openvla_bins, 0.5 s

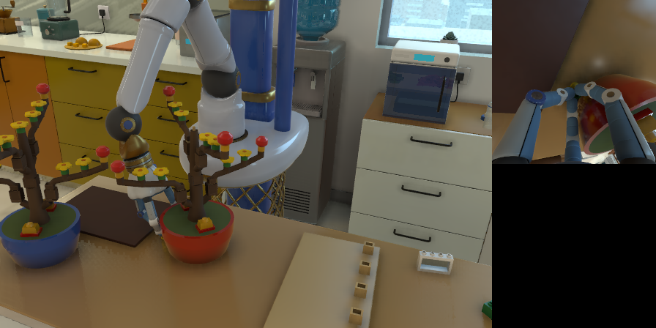R -186 144 1018, 28 91 31, 86 -9 -51, 5, tips 0 -7 142, 12 3 144, -12 3 144. Base. Camera 585, 1 -91 -42

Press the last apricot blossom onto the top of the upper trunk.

116 119 133 128 128 128 0 128 128 128 129 126 128 127 126 128 128 128 128
